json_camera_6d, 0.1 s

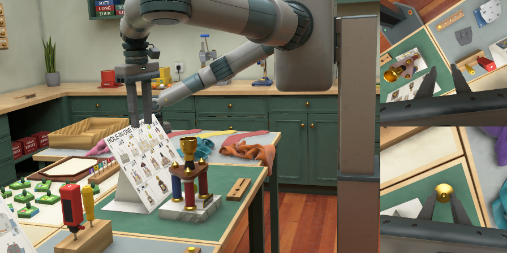R -139 153 2129, 6 97 22, 76 -19 62, 36. L -137 -14 1345, 6 97 22, -65 20 -73, 39. Base. Camera 642, -6 -97 -22
{"right": {"position": [-0.139, 0.153, 2.129], "rotation": [-0.648, -0.132, 0.751, 0.760, -0.192, 0.621], "gripper": 0.036}, "left": {"position": [-0.137, -0.014, 1.345], "rotation": [0.755, 0.102, -0.647, -0.653, 0.203, -0.730], "gripper": 0.039}, "base": [0.000, 0.000, 0.000]}

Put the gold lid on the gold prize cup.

{"right": {"position": [-0.139, 0.153, 2.129], "rotation": [-0.648, -0.131, 0.751, 0.759, -0.193, 0.621], "gripper": 0.000}, "left": {"position": [-0.137, -0.014, 1.345], "rotation": [0.755, 0.102, -0.647, -0.653, 0.204, -0.730], "gripper": 0.039}, "base": [0.000, 0.000, 0.000]}
